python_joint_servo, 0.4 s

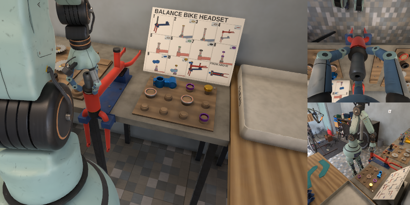R joints -24 6 138 -6 29 -39, 274 126 143, 0 0 -100, 37 93 0, 44, tips 0 -32 146, 25 14 146, -26 14 146. Torso joints 285. Base. Camera -195 -296 598, 70 28 -66, 40 -92 4
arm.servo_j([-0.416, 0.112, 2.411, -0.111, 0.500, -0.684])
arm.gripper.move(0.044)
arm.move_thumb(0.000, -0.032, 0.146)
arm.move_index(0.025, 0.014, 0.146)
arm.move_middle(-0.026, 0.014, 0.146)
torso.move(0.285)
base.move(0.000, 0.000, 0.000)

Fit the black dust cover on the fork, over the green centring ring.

arm.servo_j([-0.415, 0.122, 2.415, -0.115, 0.485, -0.681])
arm.gripper.move(0.029)
arm.move_thumb(0.000, -0.029, 0.145)
arm.move_index(0.022, 0.012, 0.145)
arm.move_middle(-0.023, 0.012, 0.144)
